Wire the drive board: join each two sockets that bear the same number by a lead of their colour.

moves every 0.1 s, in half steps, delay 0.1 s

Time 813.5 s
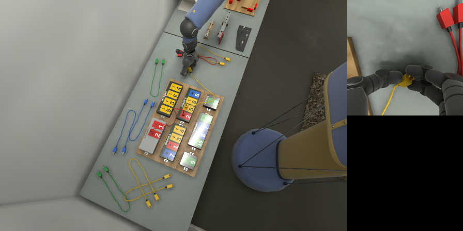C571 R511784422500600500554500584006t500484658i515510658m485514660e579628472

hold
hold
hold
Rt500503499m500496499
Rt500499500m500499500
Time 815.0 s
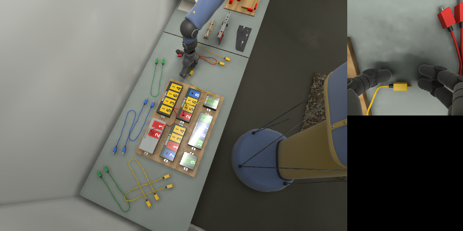C571 R511785422500600500554500584053t500461662i515537664m485537665e579628472

Rt500500501
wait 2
R502496498
R502494498
R502492498
R502492498
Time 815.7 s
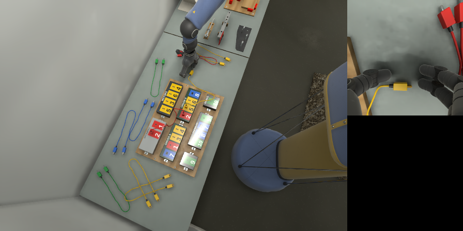C571 R511784422500600500554500584054t500461664i515537665m485537665e579628472

R502492498
R502492498
R502492498
R504492497
R504492497e495496497
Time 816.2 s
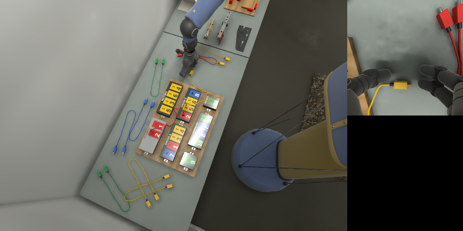C571 R511783422500600500554500584054t500461664i515537665m485537665e579628472

R502492498
R500490498
R502492498
hold
hold
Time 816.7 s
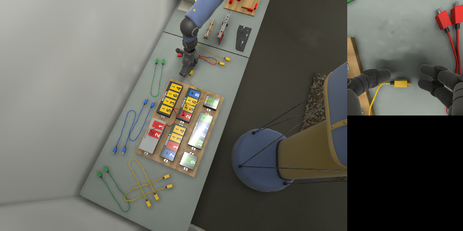C571 R511782422500600500554500584054t500461664i515537665m485537665e579626472

hold
R502488498
R502476498
R502462498
R502452500
R502440498
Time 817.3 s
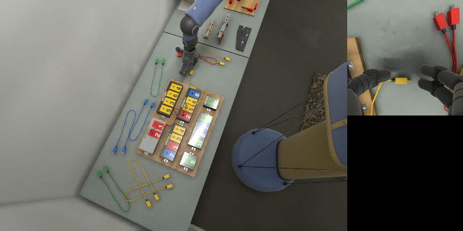C571 R511778422500600500554500584054t500461664i515537665m485537665e580624473

R502430498
R502424498
R502430498e508464509
R504456497
hold
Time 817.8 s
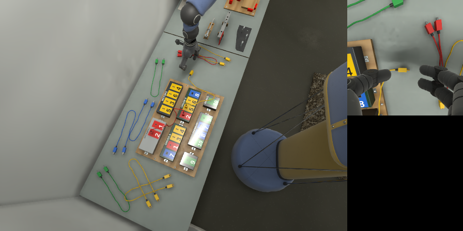C571 R511761422499600500554501584054t500461664i515537665m485537665e584615477

hold
R500498498
hold
hold
R504490491509478492500
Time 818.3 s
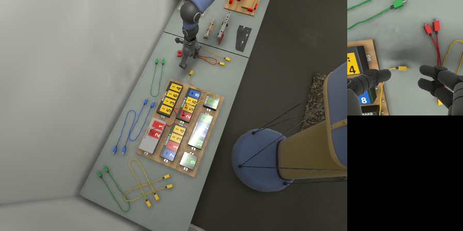C571 R511760422500600500554500584054t500461664i515537665m485537665e584614477

R505486485515456485500
R501486477518444480500
R504490481520442476500e431510441
R503488483518444476500e434510436
R505490485518444476500e427496423
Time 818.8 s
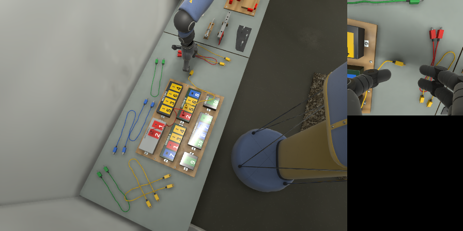C571 R512757419510599513520485597054t500461664i515537665m485537665e572611466

R505490485518444476500e420472410
R505492485517444474500
R503488483515446472500
R507492484514446471500
R505490485514446471500
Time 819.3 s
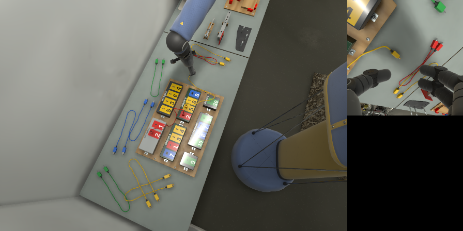C571 R513756417520592534467474591054t500461664i515537665m485537665e555606446

R505490483514446471500e444494407
R508488478513454475500e444480395
R507484476512462479500e450462394
R507486484507480486500e469472429
hold
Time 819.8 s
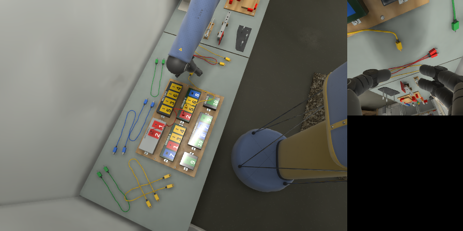C571 R514753413521582553427477564054t500461664i515537665m485537665e542600422

hold
R502498502500500500500
R502502498t500502497i500496495m500496495
R500526498t500512495i500488495m500488495
R500552500500502502500
